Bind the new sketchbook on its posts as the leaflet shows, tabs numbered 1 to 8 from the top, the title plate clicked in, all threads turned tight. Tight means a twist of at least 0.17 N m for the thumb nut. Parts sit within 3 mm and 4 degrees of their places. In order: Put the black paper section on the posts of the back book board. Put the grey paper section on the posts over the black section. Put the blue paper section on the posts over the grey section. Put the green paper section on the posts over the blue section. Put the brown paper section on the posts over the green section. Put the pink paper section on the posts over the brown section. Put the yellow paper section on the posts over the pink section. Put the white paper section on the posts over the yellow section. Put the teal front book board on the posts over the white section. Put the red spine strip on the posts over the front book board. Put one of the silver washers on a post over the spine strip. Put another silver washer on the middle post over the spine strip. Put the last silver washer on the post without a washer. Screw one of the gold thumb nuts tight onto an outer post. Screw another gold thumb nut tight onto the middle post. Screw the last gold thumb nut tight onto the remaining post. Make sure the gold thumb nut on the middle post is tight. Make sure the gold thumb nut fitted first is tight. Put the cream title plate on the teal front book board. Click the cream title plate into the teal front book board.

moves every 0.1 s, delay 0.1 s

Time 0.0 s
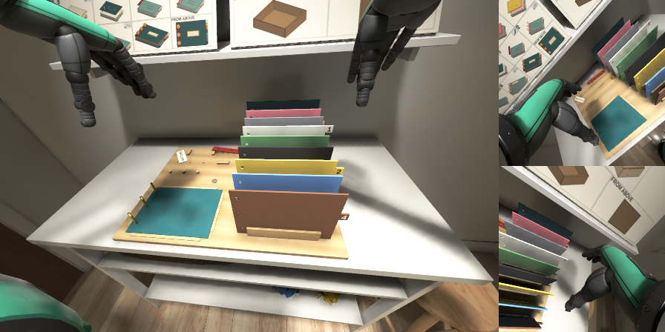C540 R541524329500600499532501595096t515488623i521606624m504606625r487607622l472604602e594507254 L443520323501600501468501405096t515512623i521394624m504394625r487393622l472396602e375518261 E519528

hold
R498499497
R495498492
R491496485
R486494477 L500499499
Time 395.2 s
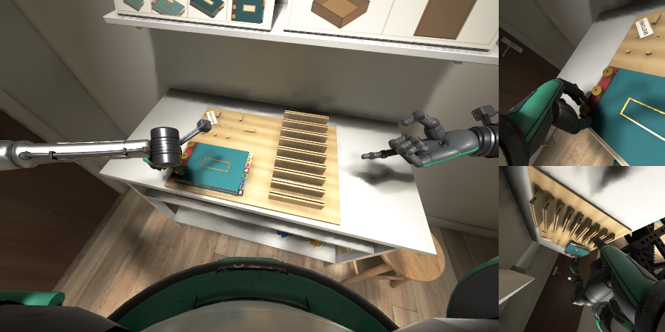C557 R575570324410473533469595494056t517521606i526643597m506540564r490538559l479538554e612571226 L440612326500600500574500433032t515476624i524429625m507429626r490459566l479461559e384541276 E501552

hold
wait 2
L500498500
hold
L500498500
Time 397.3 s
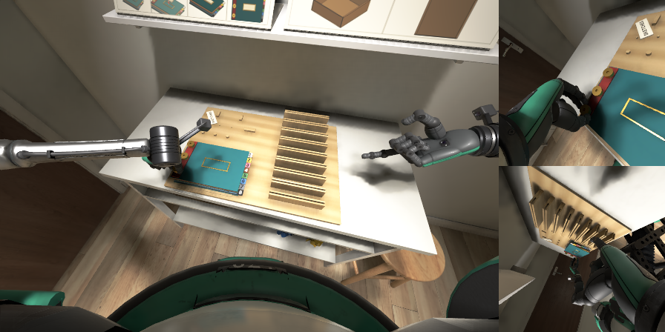C557 R575570324410473533469595494056t517521606i526643597m506540564r490538559l479538554e612571226 L440611326500600500573500432018t515470624i523437625m506439626r490460563l479461557e383541275 E501552

L500500500500530499500r500500497
L500500499500542500500t500491498r500500497l500500498
L501500499500549500500r500500497l500500498
L501500499500552499500
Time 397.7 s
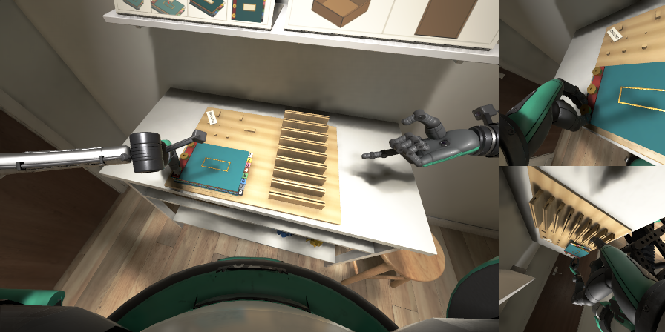C557 R575570324410473533469595494056t517521606i526643597m506540564r490538559l479538554e612571226 L440612326500600500533500406017t516470625i523437625m506439626r490460560l479460554e375537262 E501552

L501500499500550499500t499489497i500506498m500506497r500499497l500499498
L500501498499546499500t499488496m500507497l500499498
L501501498499542499500t499487496i499507498
L500501498500538499500t500488497m500508497r500499499l500499499
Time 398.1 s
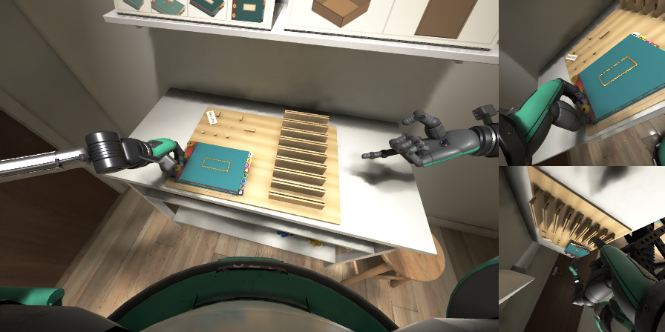C557 R575570324410473533469595494056t517521606i526643597m506540564r490538559l479538554e612571226 L440612326499600499465499406017t515469624i524437625m506439626r490459557l478459552e371534250 E501552

L500501498500536499500e500495501
L500501498499535499500r499498499
L500501498499536499500
L500501498499537500500
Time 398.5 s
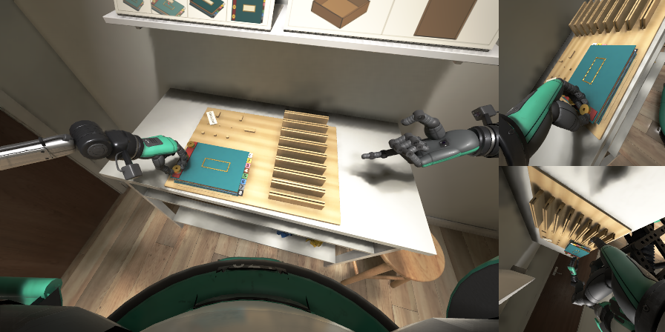C557 R575570324410473533469595494056t517521606i526643597m506540564r490538559l479538554e612571226 L440612326500600500423500436017t514470624i524438625m507438626r490457556l478458551e371533252 E501552

L500501498499539500500
L499501498499545499500
L499501498499550499500e515504536
L499501499499553500500
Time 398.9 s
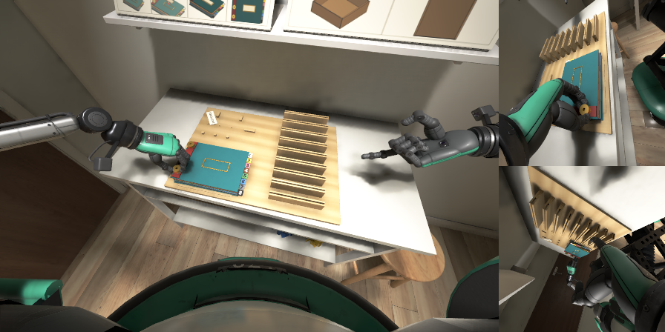C557 R575570324410473533469595494056t517521606i526643597m506540564r490538559l479538554e612572226 L440612326500600500400500492017t514470624i524438625m507438626r489457556l478458551e375534263 E501552

L499500499499553500500
L499500499499553500500e527504541
L498501499499553500500t501490497i499505498
L498500499500553501500t501491498i499504499m499507498
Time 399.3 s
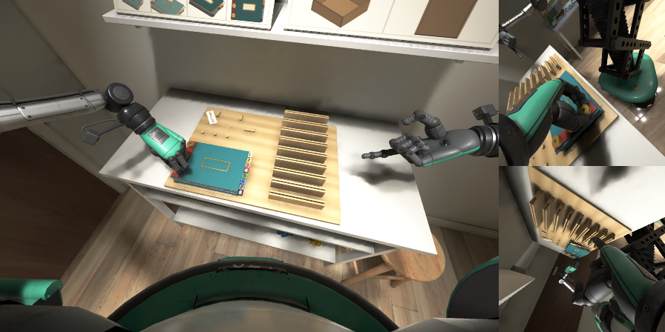C557 R575570324410473533469595493056t517521606i526643597m506540564r490538559l479538554e612571225 L440612326500600500422500563017t514470624i524438625m507439626r489457556l478458551e385535280 E501552

L498500500500550501500e528500530
L498500500500542501500t502490497m500507497
L498500500500532500500t502488497i500505499
L498500500499517500500t502487496i499506498m500508496
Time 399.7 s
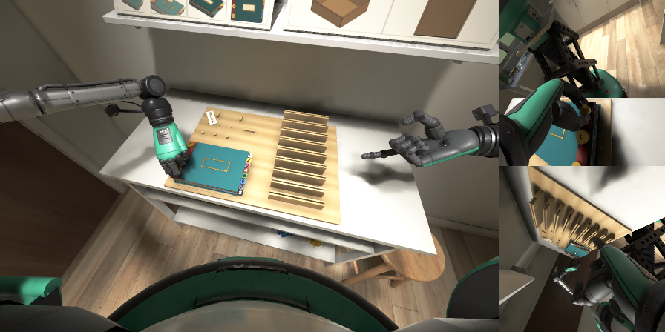C557 R575570324410473533469595494056t517521606i526643597m506540564r490538559l479538554e612571226 L440612326500600501478499598017t514471624i523438625m506439626r489457556l478458551e394535289 E501552

hold
Li499505498
hold
Lt501491498i500503499m500505498
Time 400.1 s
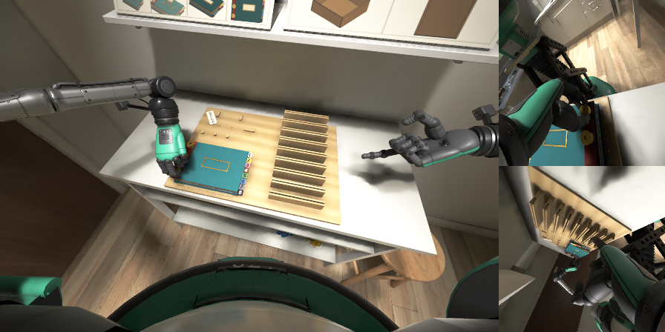C557 R575570324410473533469595494056t517521606i526643597m506540564r490538559l479538554e612571226 L440612326500600500488500599017t514470624i523438625m506439625r489457556l478458551e395536290 E501552

L499500500501498500500t500497500i500501500m500502500
L499500500501494500500t500501500i500499500m500499500
L499500500501485500500t500501500i500499500m500499500
L499501500500474500500t500502500i499498500m500498500e488499489
L500500500500462500500t501502500i500497500m500498500
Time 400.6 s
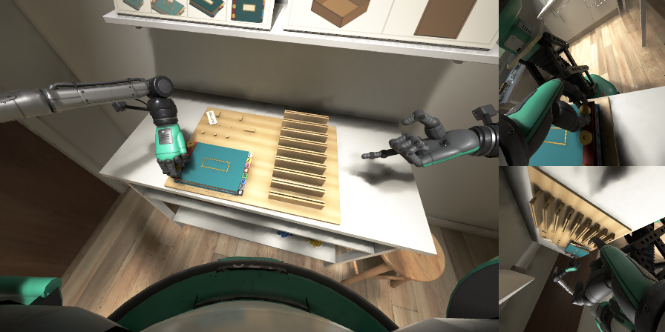C557 R575570324410473533469595494056t517521606i526643597m506540564r490538559l479538554e612571226 L440612326500600500475500597021t514473625i524437625m506437626r489457556l478458551e393536287 E501552

L500500500500453500500t501504499i500496500m500496499
L501500499501449500500t500502500e472498469
L501499499501448500500t500501500i500499500
L501498500501448500500m500498500r500501502l500501501
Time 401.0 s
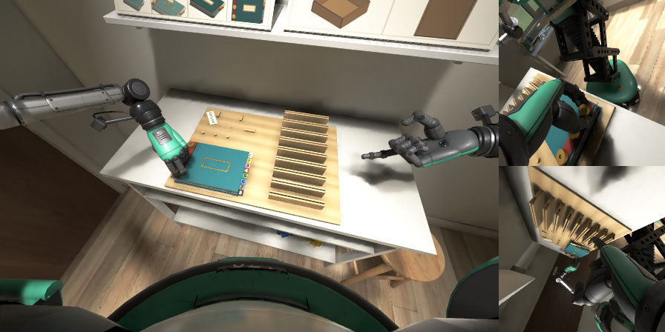C557 R575570324410473533469595494056t517521606i526643597m506540564r490538559l479538554e612571226 L440612326499600500421499561028t514476624i523433625m506433625r489457556l478458551e383535276 E501552

L501499500500448499500i500499500r501503503l501502505
L501499500500448499500r500501505l500501503
L501499500501449500500r500501503l501501505
L501498500501453500500m501500500r500499504l501501504
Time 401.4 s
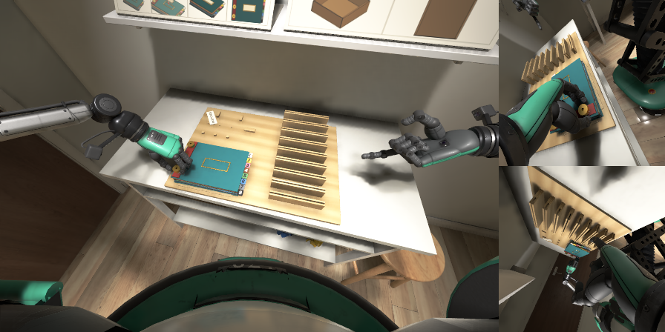C557 R575570324410473533469595494056t517521606i526643597m506540564r490538559l479538554e612571226 L440612326499600499400498492029t514475624i523432625m506432625r490459560l478460555e374534260 E501552

L501498500501457499500r500499504
L501499500501460499500l500501502
L502499500501463500500r500500502l500500502
L501499500501465500500r500501501
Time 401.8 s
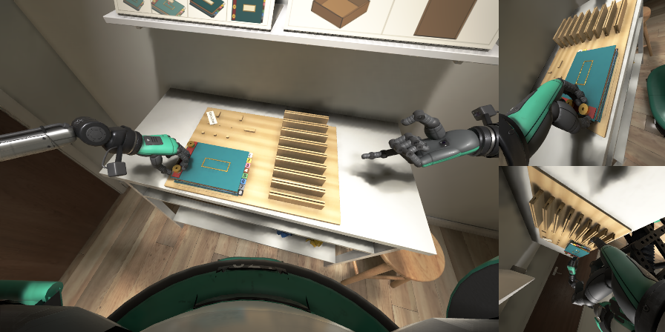C557 R575570324410473533469595494056t517521606i526643597m506540564r490538559l479538554e612571226 L440612326499600499423499436029t514475624i523432625m507432625r490458564l478461559e371533251 E501552

L500499501501464500500r500501501
L500499501501463500500r500501501
L501498502501461500500
L500498502501457500500
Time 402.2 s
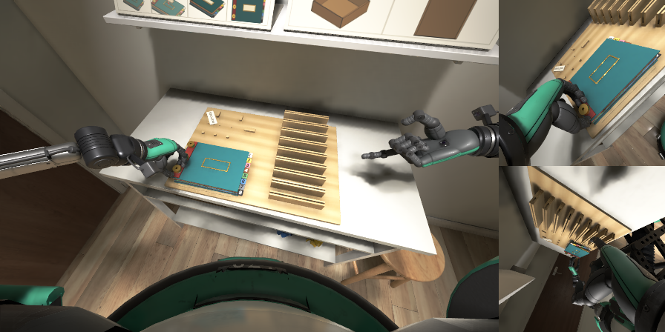C557 R575570324410473533469595494056t517521606i526643597m506540564r490538559l479538554e612571226 L440612326500600499465499406029t514475624i523432625m507432625r490459566l478461560e371534252 E501552

L500499502500452500500e510507530
L500499501500449501500
L500499501500450501500
L499501500500457501500
